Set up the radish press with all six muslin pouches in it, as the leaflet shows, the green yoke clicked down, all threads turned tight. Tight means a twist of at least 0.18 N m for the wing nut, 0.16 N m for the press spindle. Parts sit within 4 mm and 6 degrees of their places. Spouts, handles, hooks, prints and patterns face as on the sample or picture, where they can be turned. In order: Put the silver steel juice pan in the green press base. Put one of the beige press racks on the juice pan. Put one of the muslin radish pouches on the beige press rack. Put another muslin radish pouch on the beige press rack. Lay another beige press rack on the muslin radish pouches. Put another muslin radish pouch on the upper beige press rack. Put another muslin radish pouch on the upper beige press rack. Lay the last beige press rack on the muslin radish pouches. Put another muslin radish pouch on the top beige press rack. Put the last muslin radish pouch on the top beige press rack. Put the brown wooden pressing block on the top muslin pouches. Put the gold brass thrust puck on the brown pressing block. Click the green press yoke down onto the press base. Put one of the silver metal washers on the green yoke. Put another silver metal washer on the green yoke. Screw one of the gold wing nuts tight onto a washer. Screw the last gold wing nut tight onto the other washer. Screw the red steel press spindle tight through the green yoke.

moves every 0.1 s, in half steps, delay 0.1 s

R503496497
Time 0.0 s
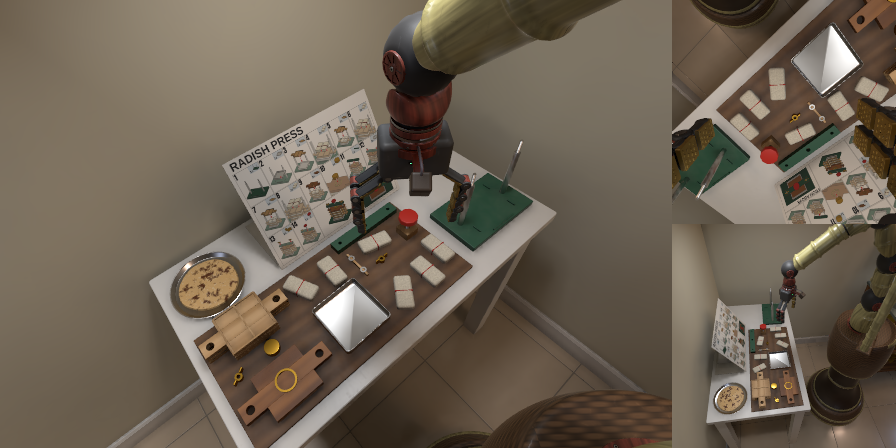C551 R522619346501600500400501499132e568489273

R501488499
R500474497500502500460
R495480491500504500460
R489504483500508500460
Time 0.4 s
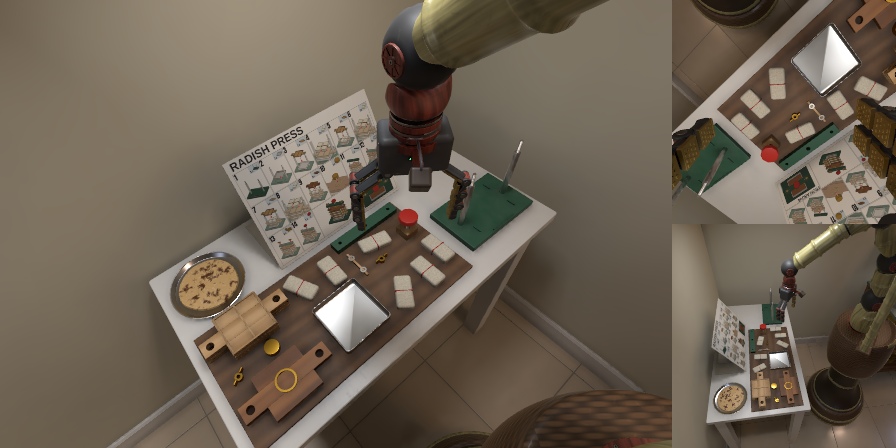C551 R521616346501600500400501500129e569489273

R484542477500516500460
R477572475500526500460
R474588472501532501460
R476590471501536501460
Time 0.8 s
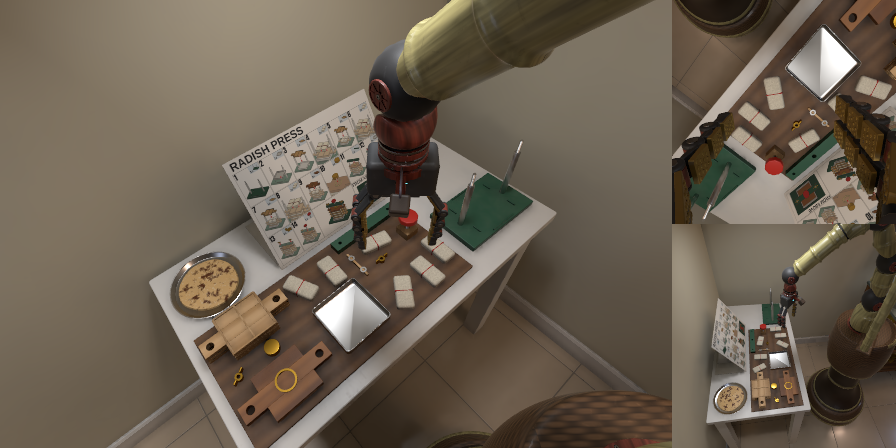C551 R517627342501600500401501514096e565490275

R477586469500538503460
R478582471500540503460
R478580474500540503460
R478578474501538501460
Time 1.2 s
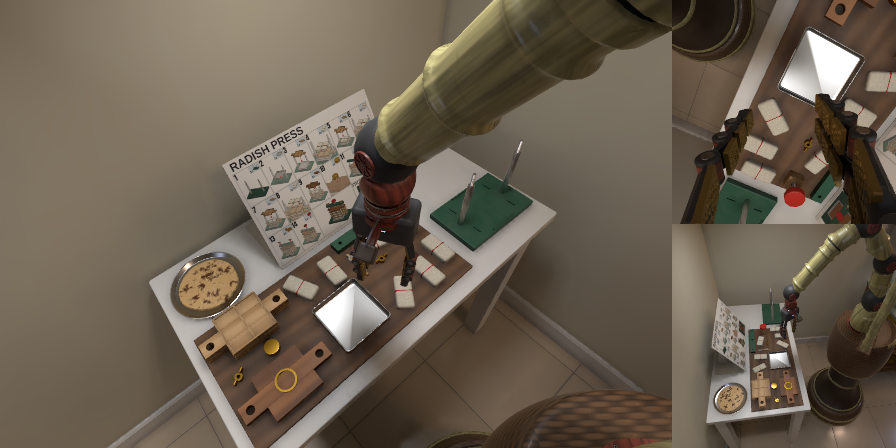C551 R512645336500600500408500540059e557496281

R476580474501538501462
R477584472501538501500
R476586471501538501500
R476588471500536503500
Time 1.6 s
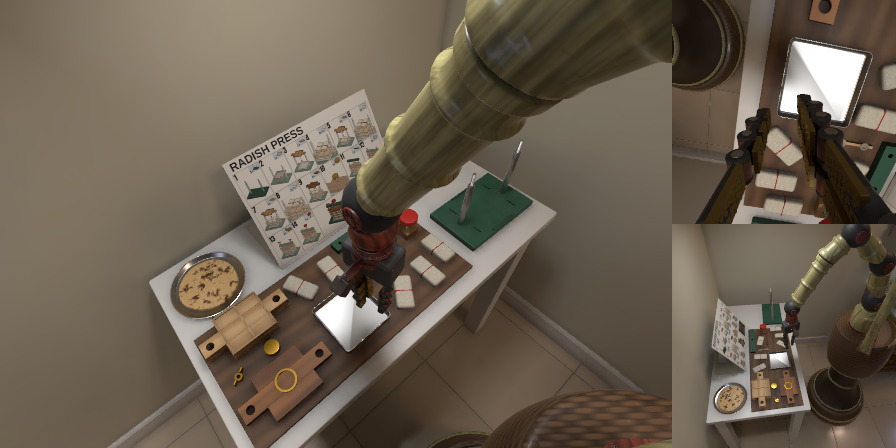C551 R507662331501600500422500563023e547504288

R478580474500528503500
R484562480501520501500
R489540485501510501500
R493524490
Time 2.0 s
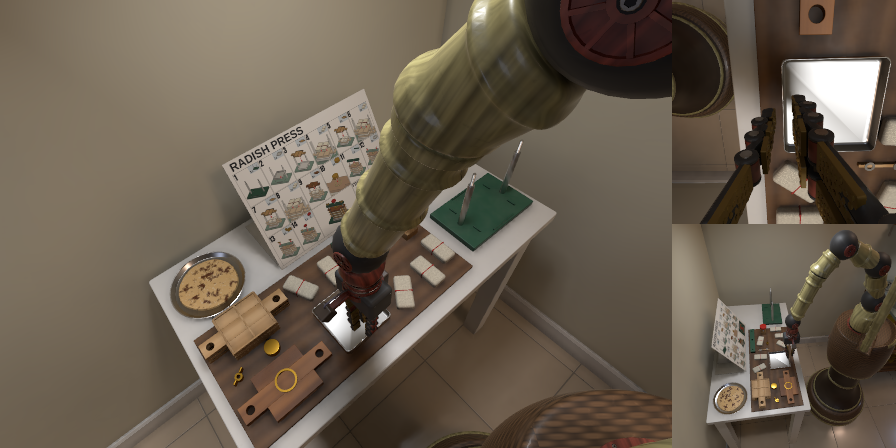C551 R502678327500600500435500576017e537514293

R496512493
hold
R501498499
R501496499500502500500
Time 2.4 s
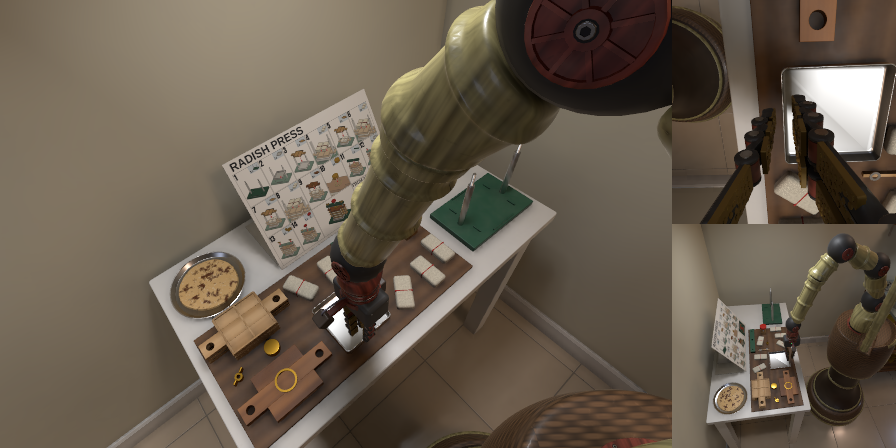C551 R501681326500600500436500576017e534516294

hold
R501496499
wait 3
R504494496
hold
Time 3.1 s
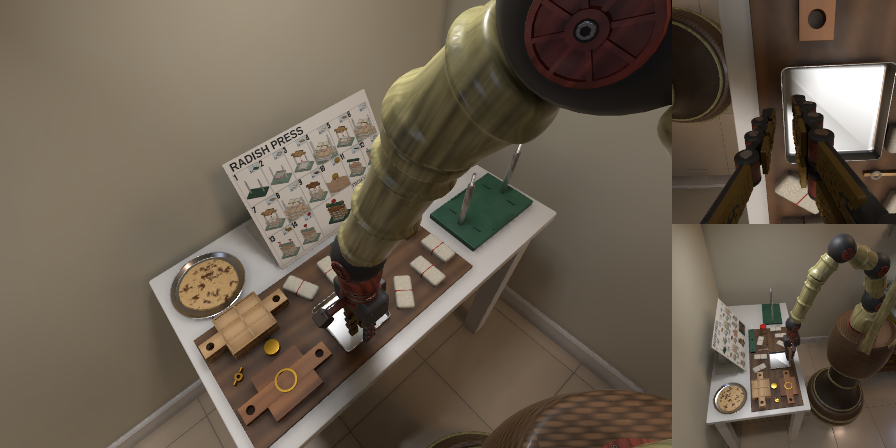C551 R501681326500600500436500577017e534516294

R503494497
hold
hold
R501510499
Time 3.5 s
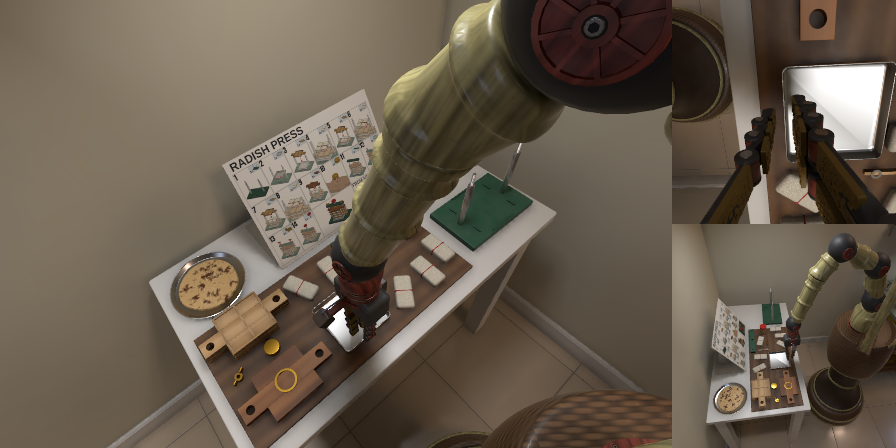C551 R502680325500600500436500577017e535516294

R500524497
R502532496500498500500
R500530497
R501528499
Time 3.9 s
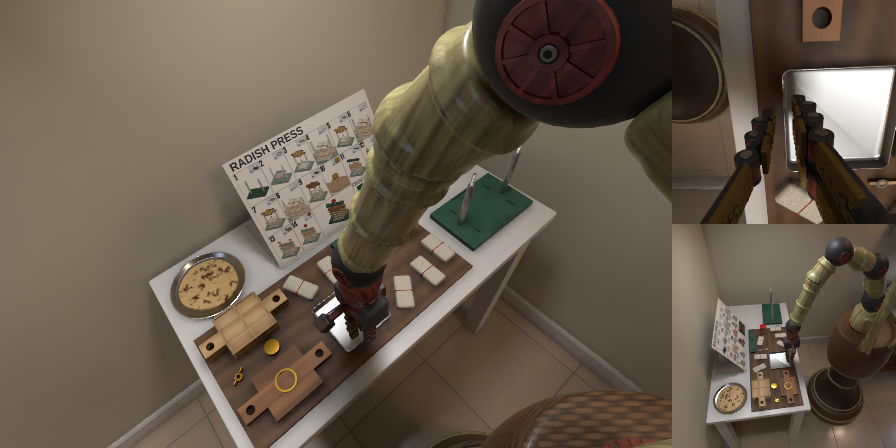C551 R501685325500600500436500577017e532519296

R501524499
R503520497
R503514497
hold
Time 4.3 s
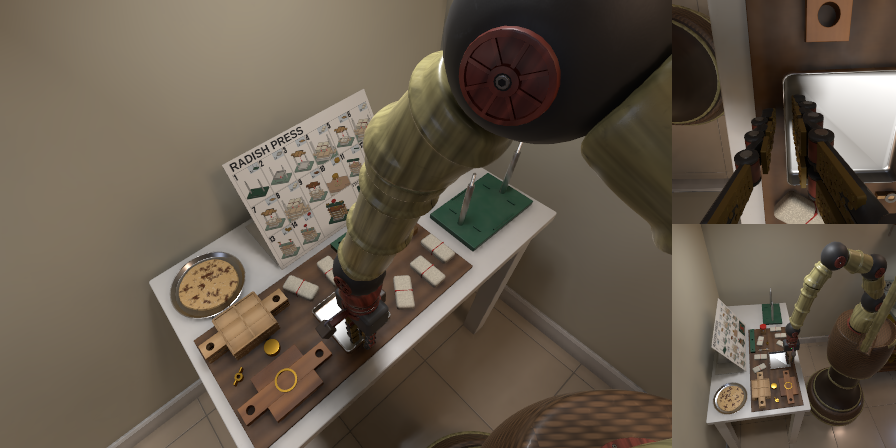C551 R502691325500600500436500577017e530523298

hold
R501496499
R501498499501500501483
hold
hold
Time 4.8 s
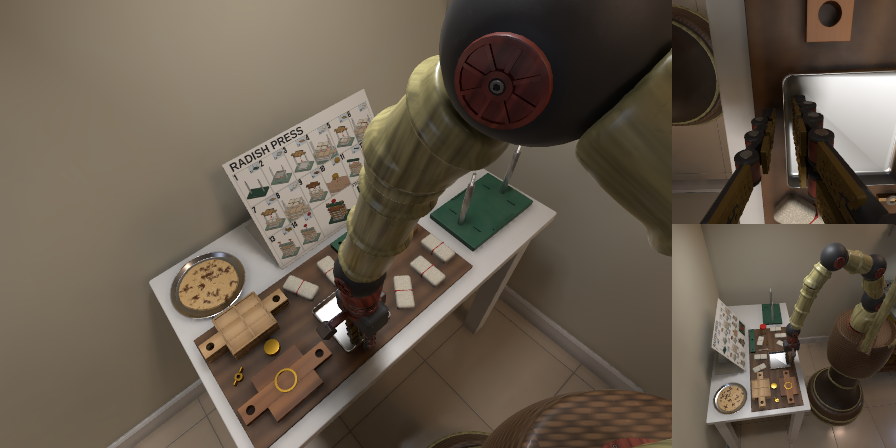C551 R501692325500600500436499577017e529524299

hold
hold
hold
hold
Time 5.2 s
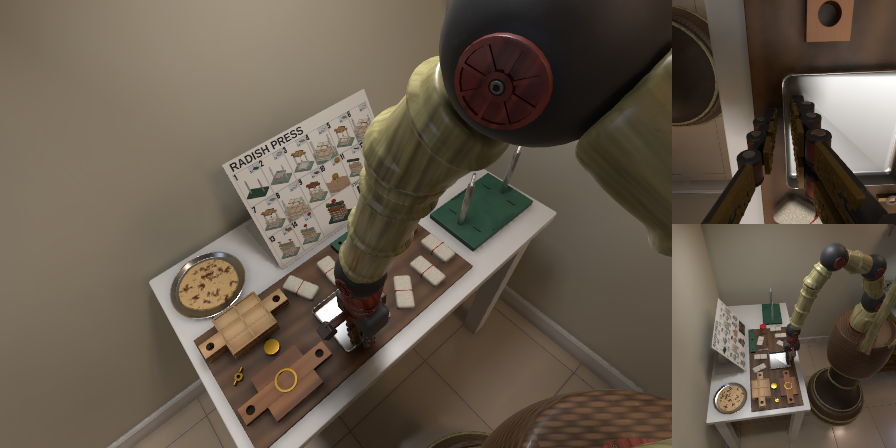C551 R502692325499600501436499577011e529524299

hold
hold
hold
hold
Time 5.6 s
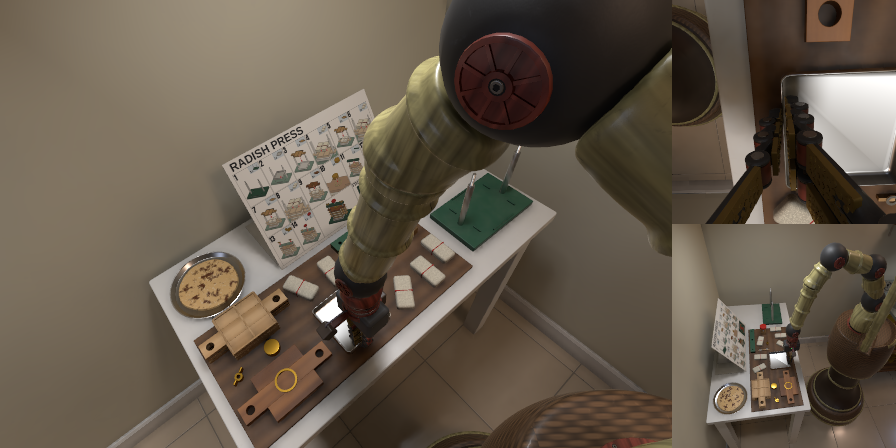C551 R501692325499600501436499577003e529524299

hold
hold
hold
R503480497
R508464500
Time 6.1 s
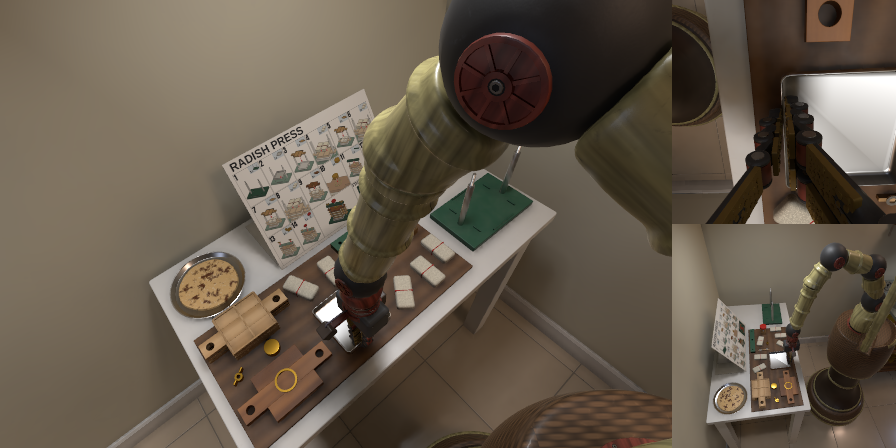C551 R501692325499600501436499577003e529524299

R526444511
R552436520500502500500
R575436531
R590442539
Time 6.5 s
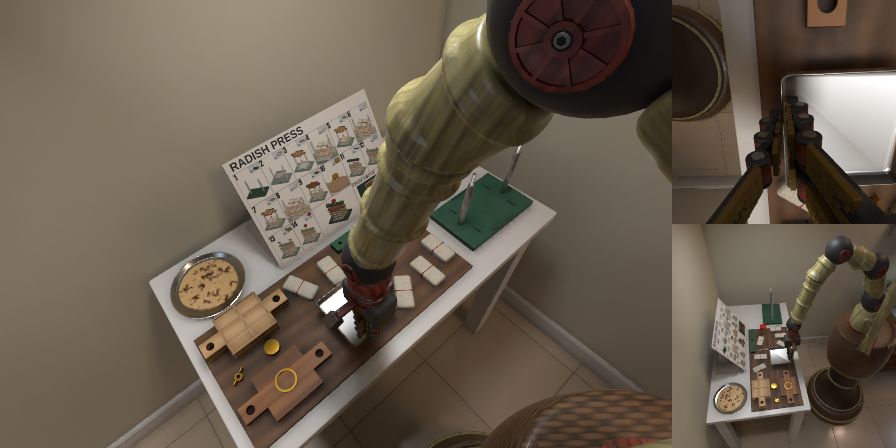C551 R506683327499600500436499577003e537517297

R596448542
R596450542
R597450541501502499500
R597450541
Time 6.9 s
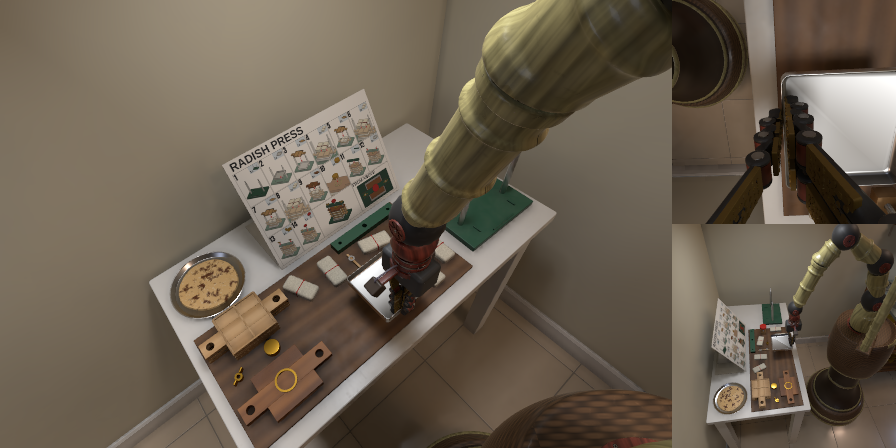C551 R525672336499600500436499577003e552509297

R597450541
R597450541
R599448542503502497500
R597448543
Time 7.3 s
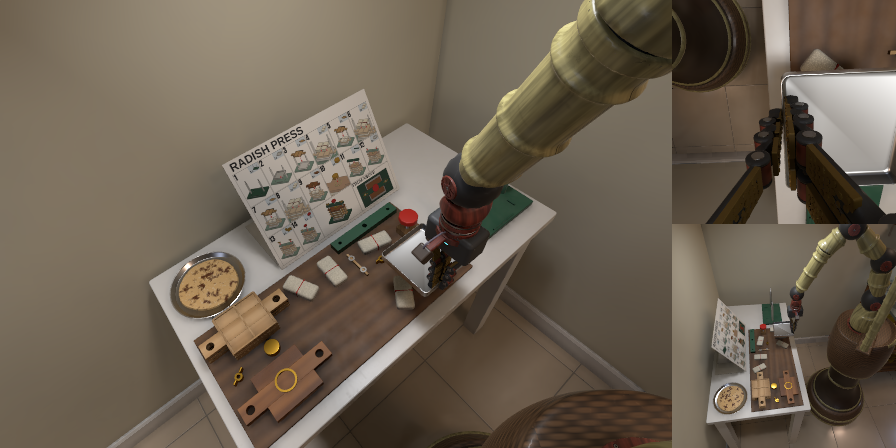C551 R544663344498600500437499578003e565503295

R599450542
R597454543
R600470544500502497500
R600494544
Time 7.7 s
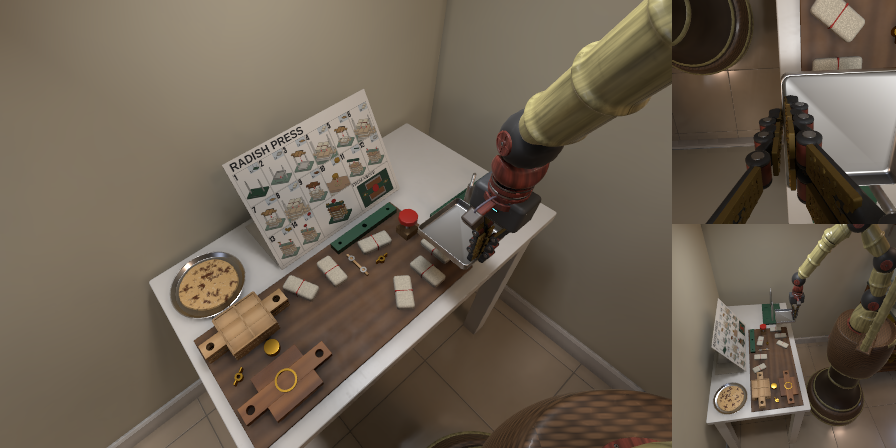C551 R564654353499600500438499578003e576499293

R596526542
R592550540
R588564539503502497500
R586568537
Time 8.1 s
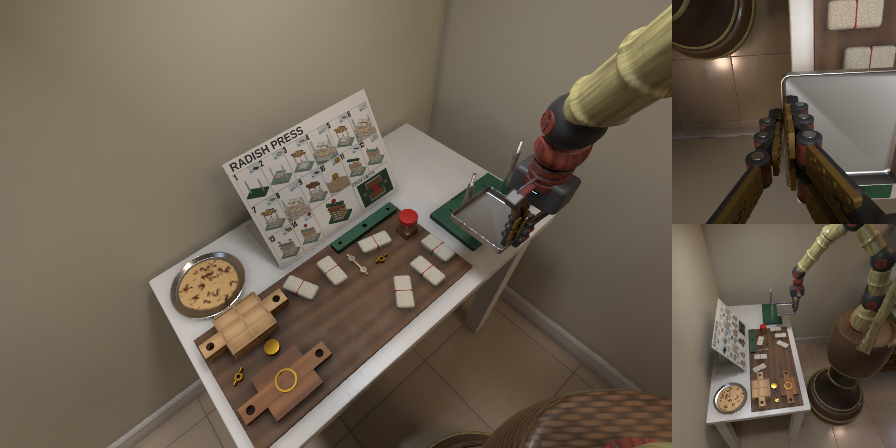C551 R583658362499600499439500579003e585503301

R585568536
R582566536
R572562540
R556554543
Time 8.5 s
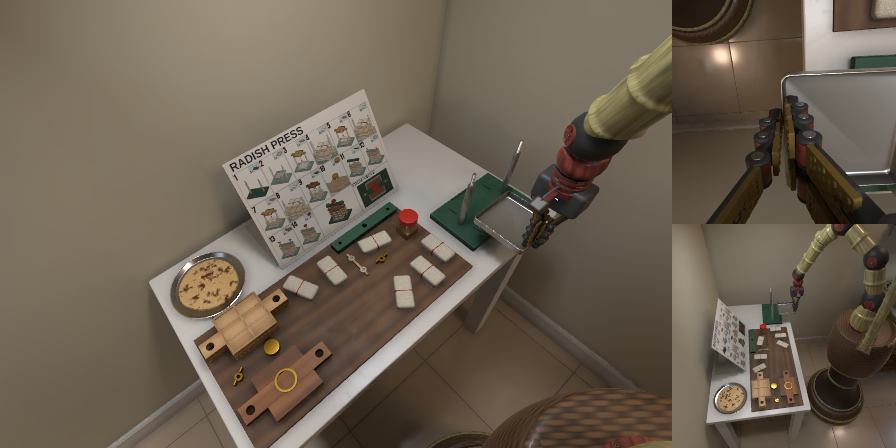C551 R599672369499600499439500580003e593513314

R523538555
R492522562
R468508562
R458500558
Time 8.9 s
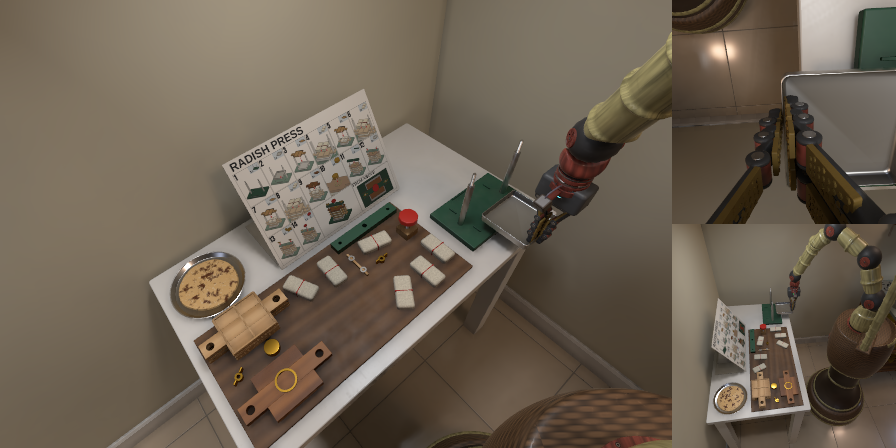C551 R606681380500600500439500580003e597523324

R457496556
R458496552
R463496548
R470494541
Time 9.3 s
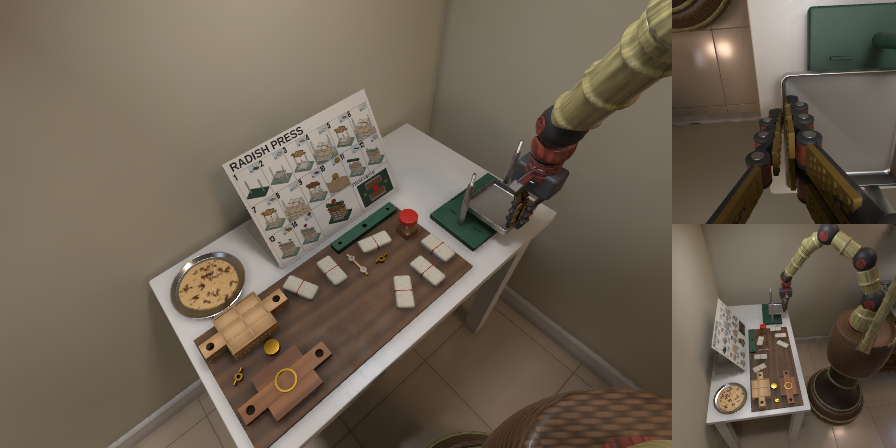C551 R597681392501600500439501580003e592527329

R478496529
R487494518
R493496507
hold
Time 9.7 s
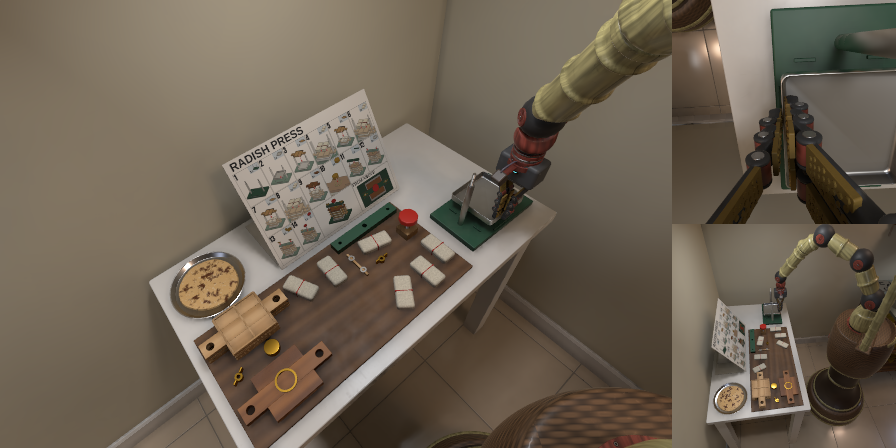C551 R592681399501600500439500580003e589530332

R501496499501500501500
hold
hold
R502502496501500501500
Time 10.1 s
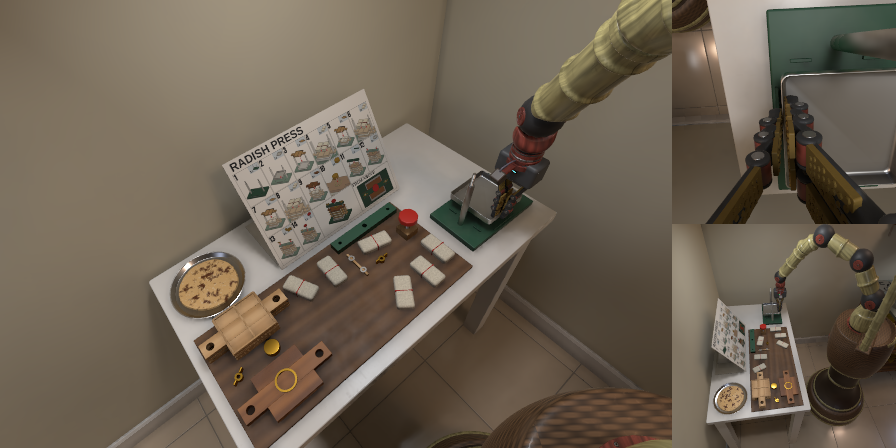C551 R592681399500600500439500580003e589530332

R500510494
R502516493
R500514494501500501500
R500510494
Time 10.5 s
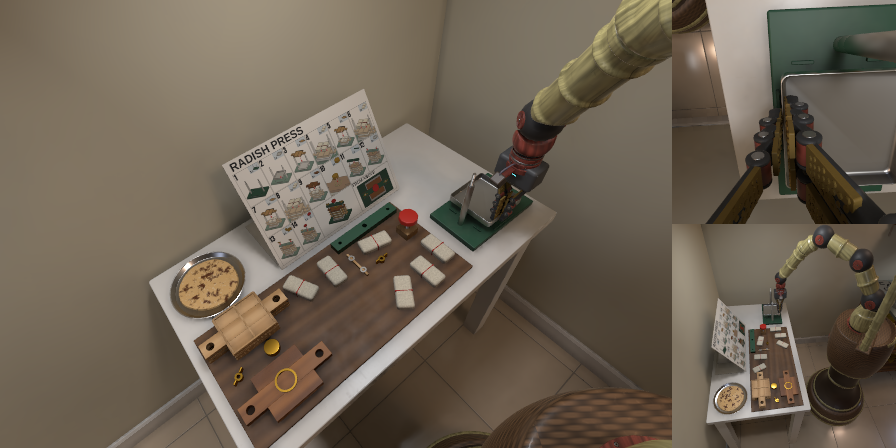C551 R592684399500600500439500580003e589531333

R502506496503500503500
R500502497
hold
R500496497500500500500
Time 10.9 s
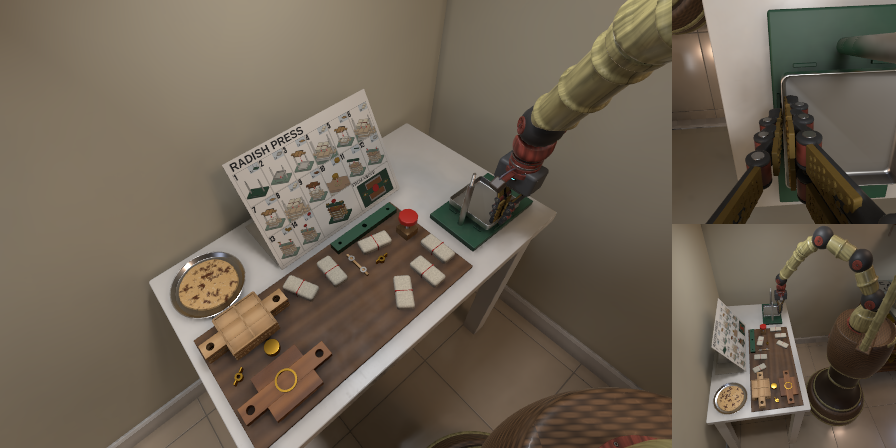C551 R591686398498600501439498580003e590532334

hold
R501496499
hold
hold
R501502499
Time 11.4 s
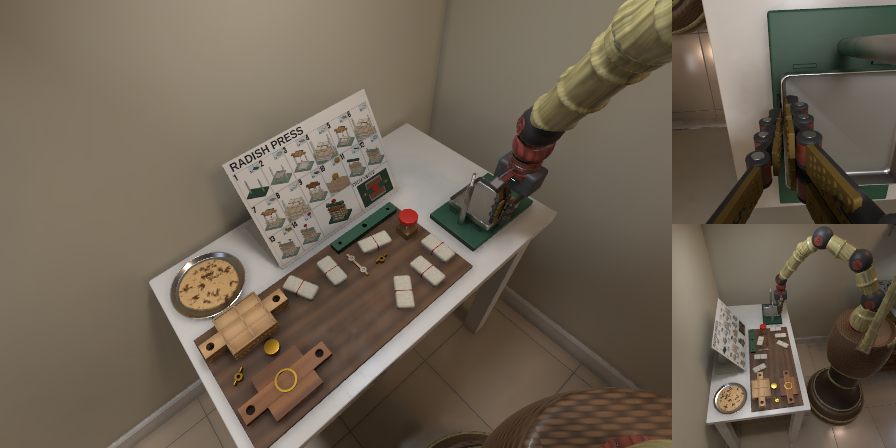C551 R591686398498600500439499579003e589533334

R502508496
R502512496
R501510499500500500510
R501504499500500500506
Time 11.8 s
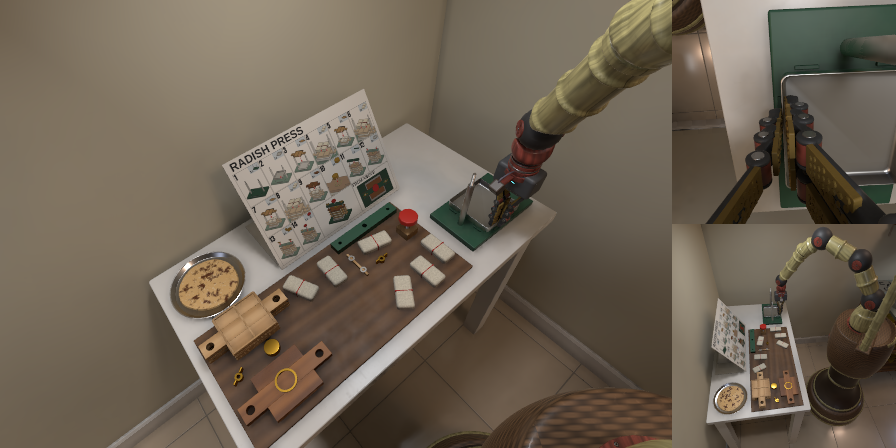C551 R591688398498600500439499580003e589534335

hold
hold
hold
hold
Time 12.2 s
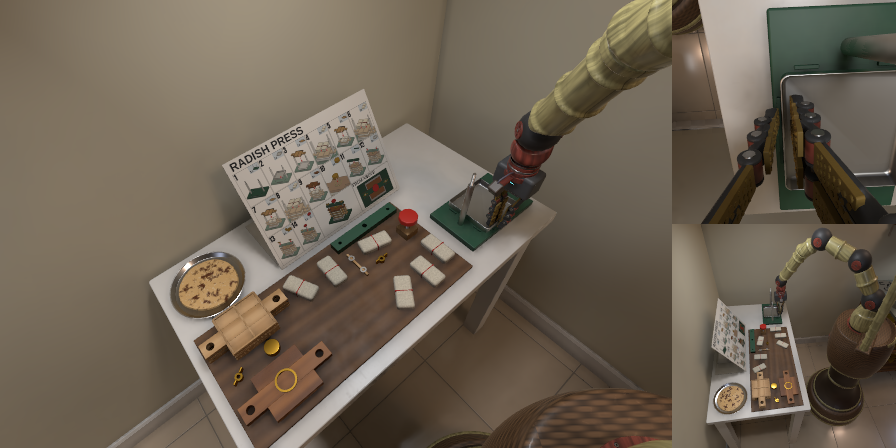C551 R591689398499600500439499580016e589535335

hold
hold
R500480497
R499458496
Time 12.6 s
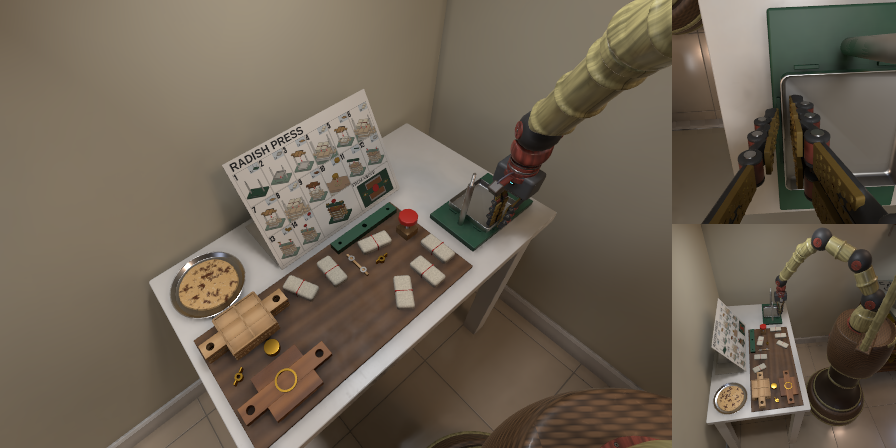C551 R591689398499600500439499580012e589535335

R492422494
R483400488
R475384488
R471384486
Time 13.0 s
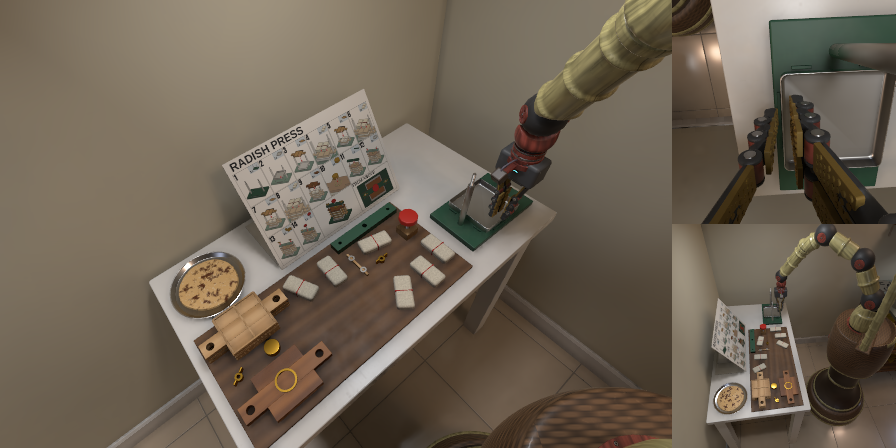C551 R590676397499600501439498580012e588525329

R468382486
R468384483
R461392482
R454410477499500501540
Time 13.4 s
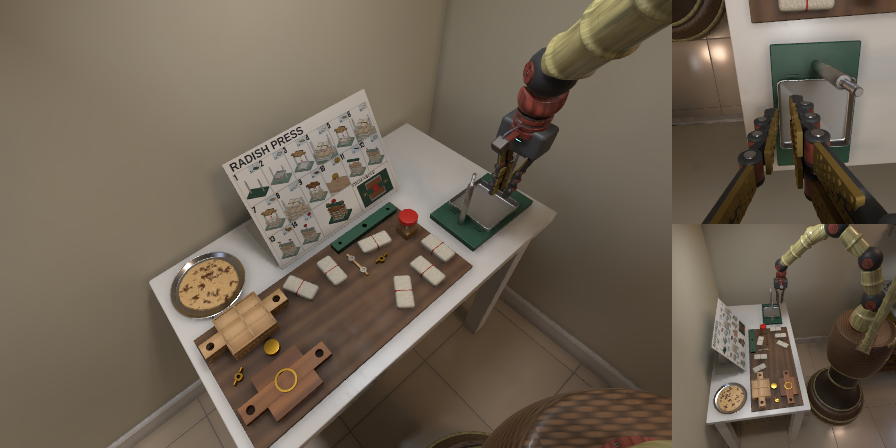C551 R583653394499600501439498580012e585511316

R436446472499500501540
R422482466499500501540
R407510458499500501540
R397520456500500500540
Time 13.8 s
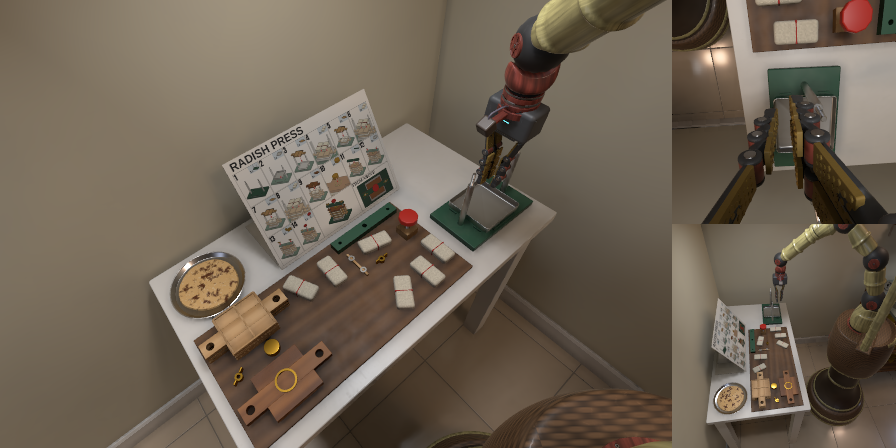C551 R571641389499600501439498580012e580505308

R393522452500500500540
R393524452499500501540
R396524452499500501540
R397524454500500503540
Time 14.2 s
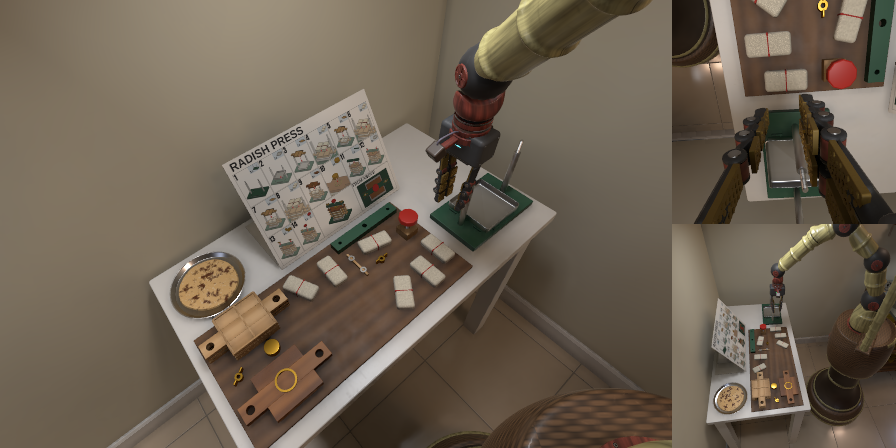C551 R549646380499600501440499580036e570505305

R394524453500500503540
R396524452499498501540
R394526453500498500540
R394524453501500501540
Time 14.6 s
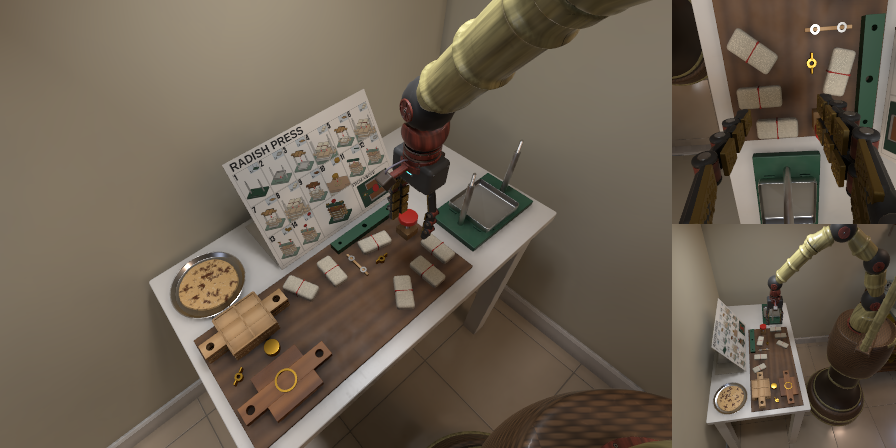C551 R528652371500600500439499579072e559507303

R393524452500500503538
R394522453
R394524453
R394524453
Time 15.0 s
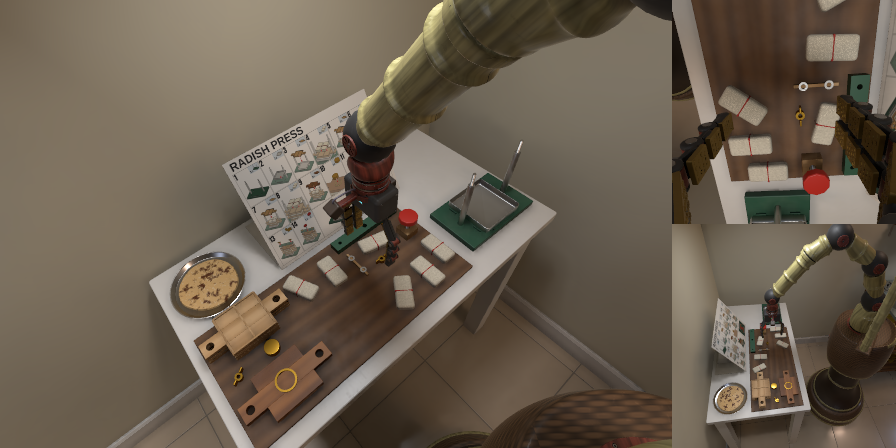C551 R506658362500600501439499579107e547511302

R394524453
R393524455
R393524455
R394524453
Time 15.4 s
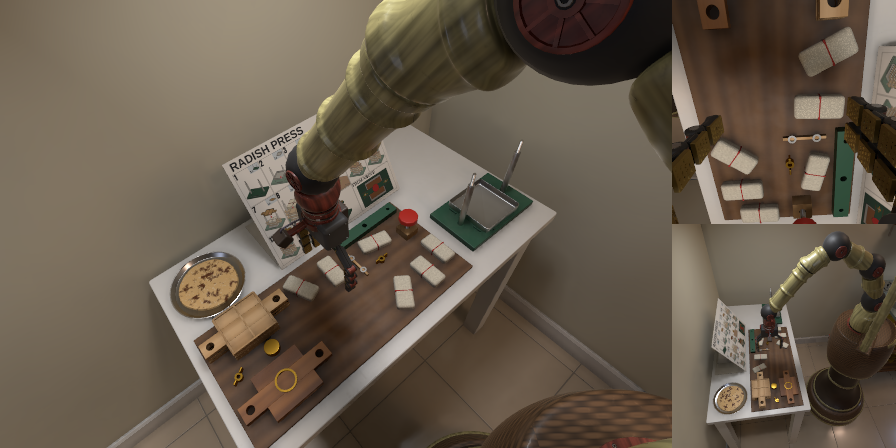C551 R484663352500600501439499579119e534517300

R394524453
R394524453499500501500
R394524453
R396524455
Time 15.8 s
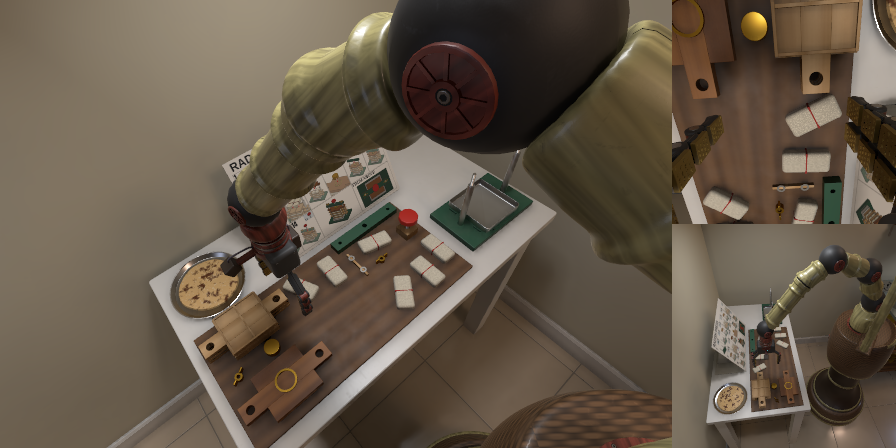C551 R462669343500600501439500579119e521525297

R398524455
R404522458
R421516464
R442510475
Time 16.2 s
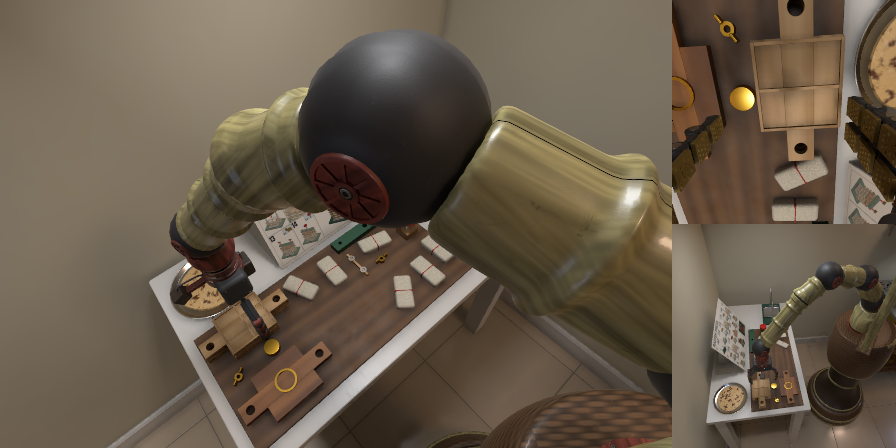C551 R440675334500600500439500579119e508535293

R464504484
R478500491
R490498493
R499498496
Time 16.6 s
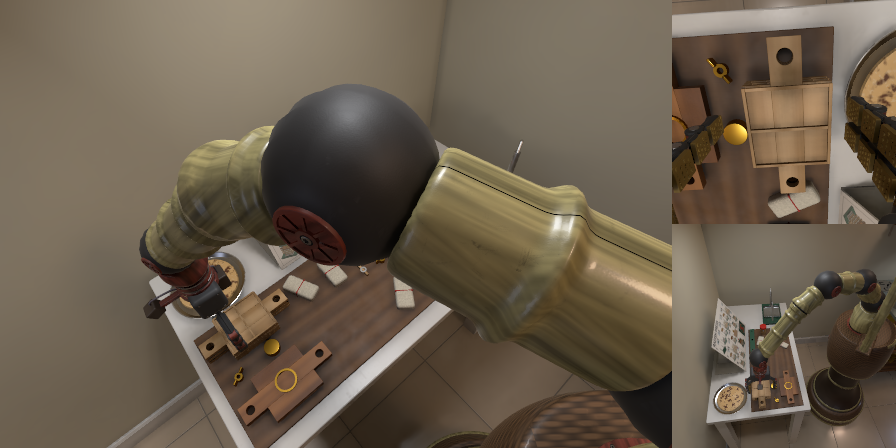C551 R431677330500600500439500579119e503539291

hold
hold
R501510501500498500500
R500524503
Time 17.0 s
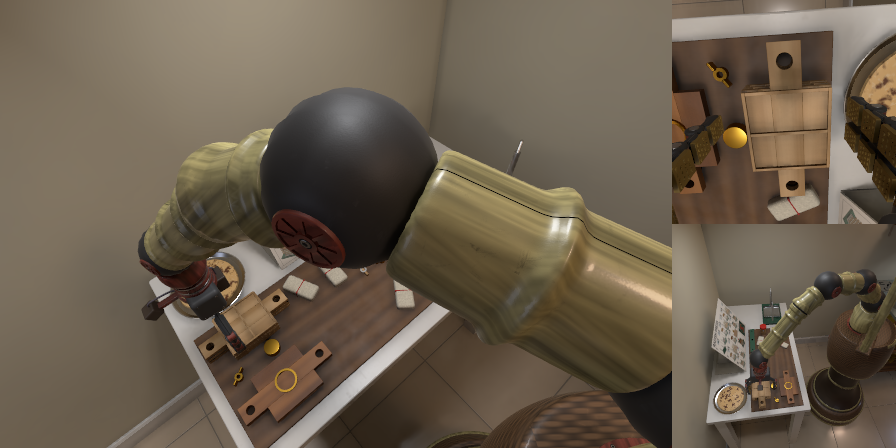C551 R431677330499600500439499579119e503540291

R500536503500496500500
R500532503
R503524500
R503514497
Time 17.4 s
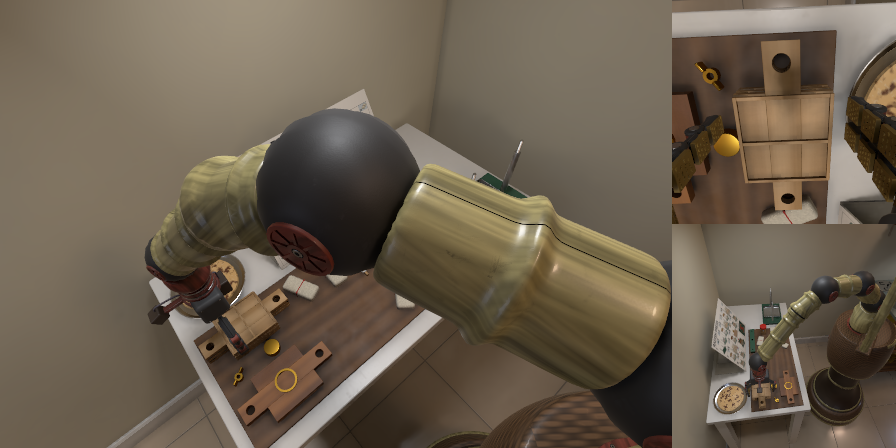C551 R430684331500600500437500578119e501545292

hold
hold
R501496499501500501474
hold
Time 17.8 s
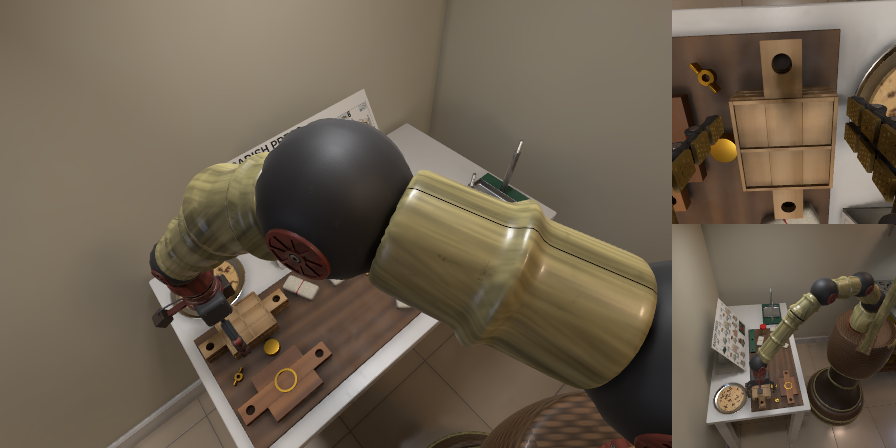C551 R430686331500600500437500578119e500546293

R501496499500500500500
hold
hold
hold
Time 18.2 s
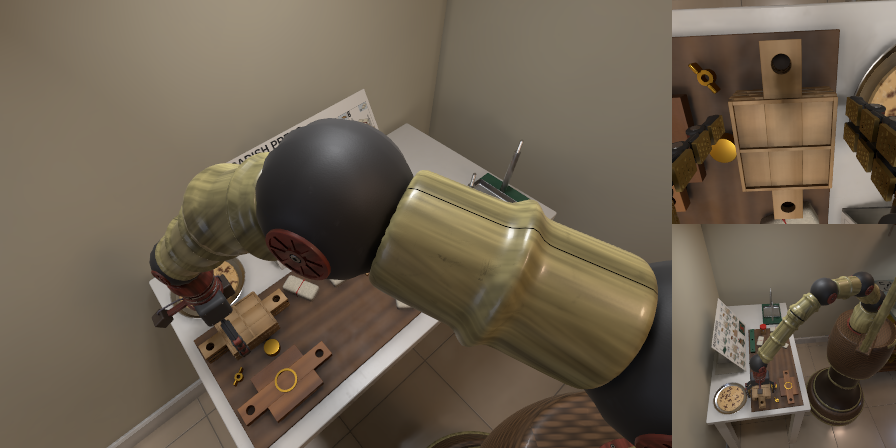C551 R430686331499600500437499578115e500546293

hold
hold
hold
hold
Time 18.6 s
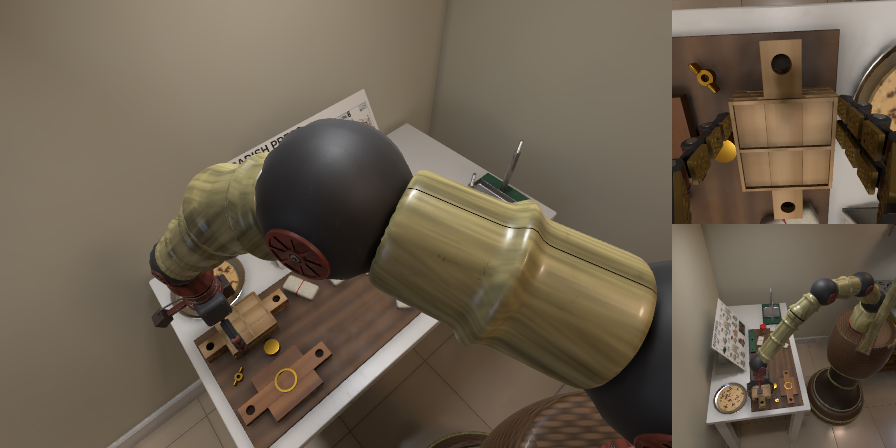C551 R430686331499600500437500578102e500546293

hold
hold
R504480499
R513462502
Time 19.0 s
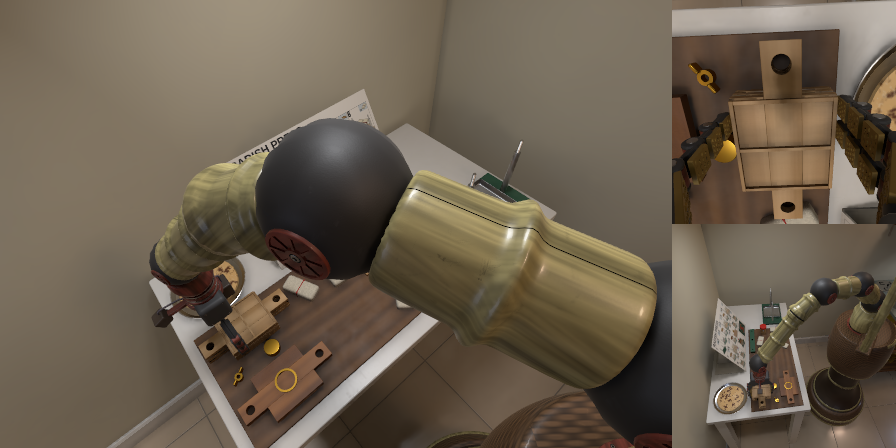C551 R430686331499600500437500578102e500546293

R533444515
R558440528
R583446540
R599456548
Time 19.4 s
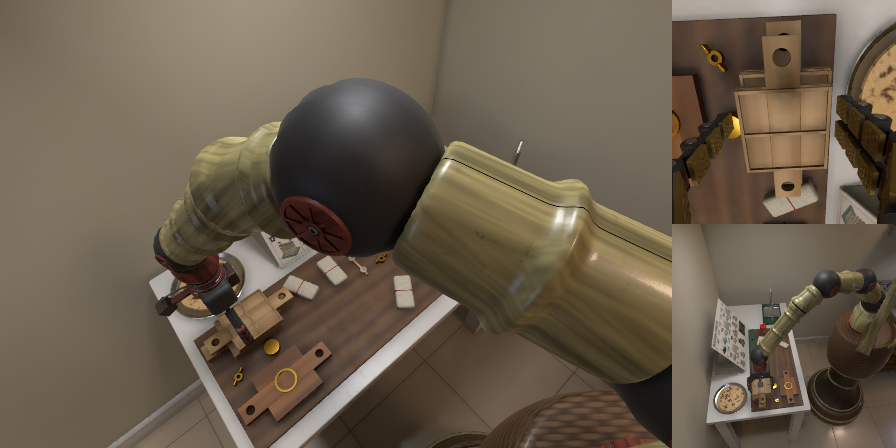C551 R436677334499600500437499578103e506538293

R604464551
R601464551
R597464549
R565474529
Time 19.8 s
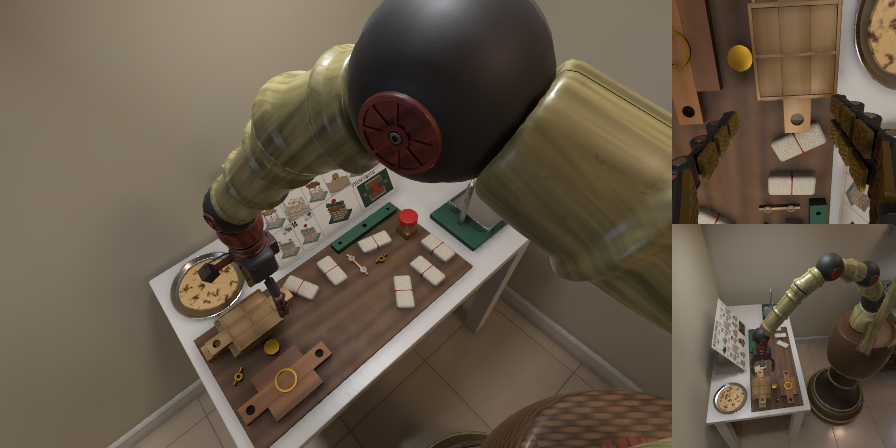C551 R456670344498600500437499578093e518527297

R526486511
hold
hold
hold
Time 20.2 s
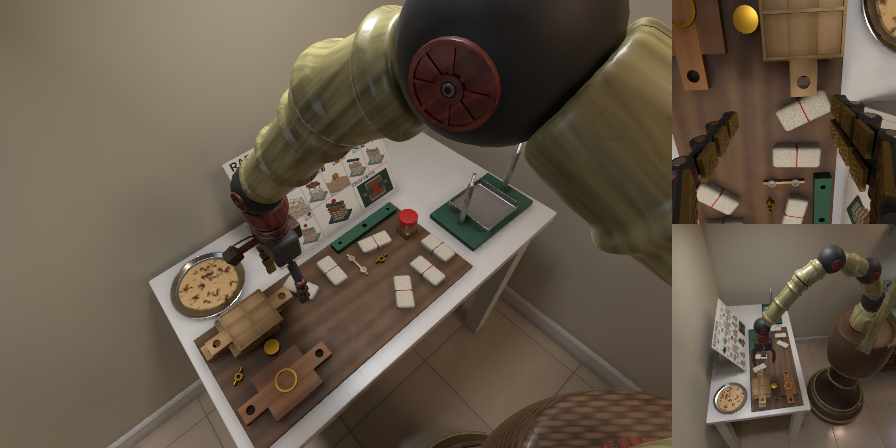C551 R464667349499600500437499578093e523524299

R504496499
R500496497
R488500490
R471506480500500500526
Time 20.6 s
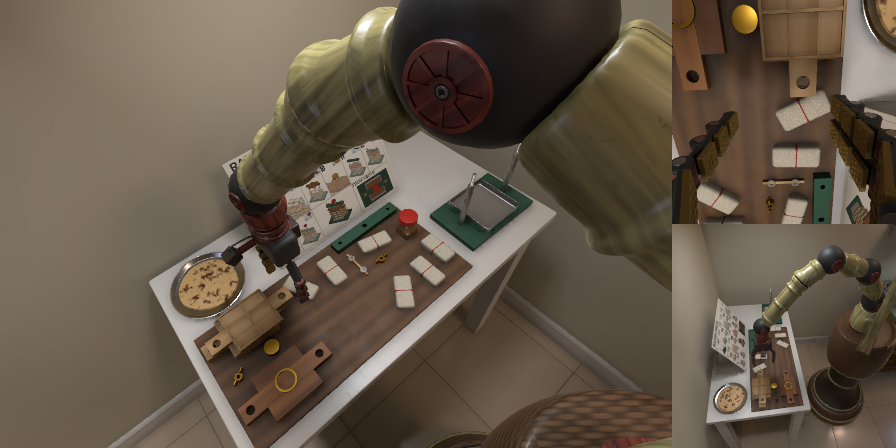C551 R464667349499600500437500578093e523524299

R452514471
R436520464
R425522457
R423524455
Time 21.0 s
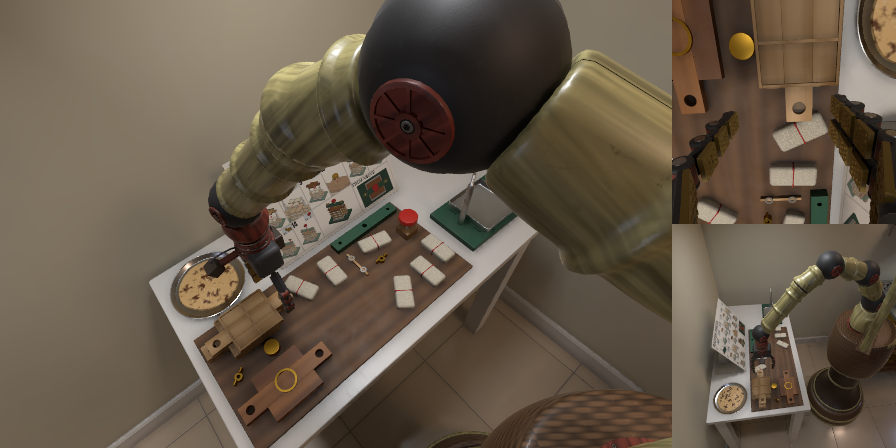C551 R455670344500600500437500578093e517528297

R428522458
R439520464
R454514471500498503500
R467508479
